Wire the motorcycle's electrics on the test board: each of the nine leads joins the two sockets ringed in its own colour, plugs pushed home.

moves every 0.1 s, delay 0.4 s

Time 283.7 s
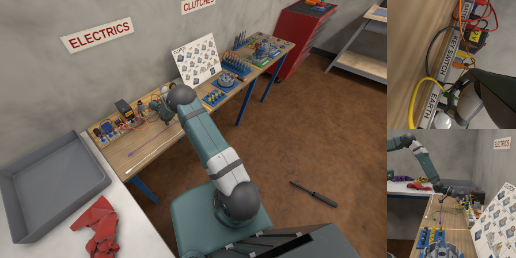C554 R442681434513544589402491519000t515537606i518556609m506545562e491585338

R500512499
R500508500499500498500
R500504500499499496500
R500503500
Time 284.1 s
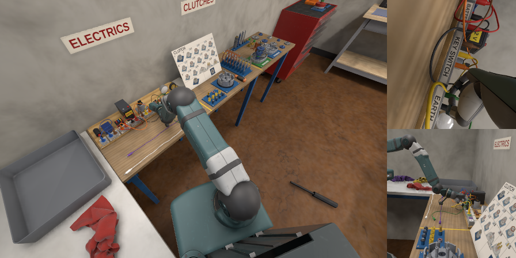C554 R442683434512543589403487519000t513537606i518557609m506545562e490588340

hold
hold
R500502500t508525481i506474478m500500501
R499499500t506514492i503486489m500499505
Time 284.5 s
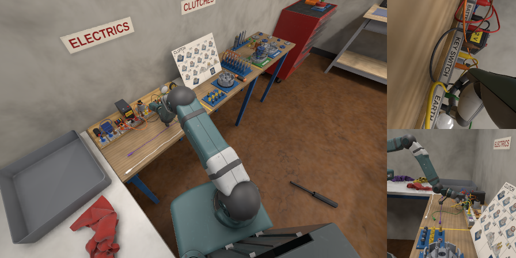C554 R443682433513544589402490519000t513537606i518556609m506545562e491587339

R499489497t505500499i500501497m500498508
R499478491499499500500t504494501i499507499m500500507
R503465482498500501500t503493500i499507498m500500506
R512462475495501502500t501494500i499506500m500500505
R531470478489506503500t500498500i500502500
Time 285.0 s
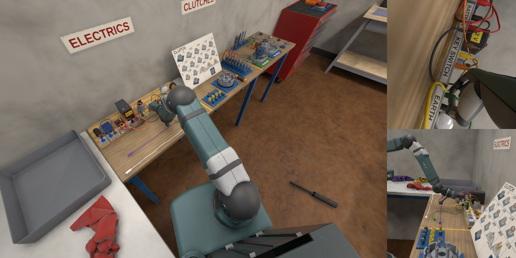C554 R443682433513544589402490519000t514537606i519556609m506544564e491587338

R549479484484511505500
R560487492480516507500
R565493499478520509500
R567498504478522509500
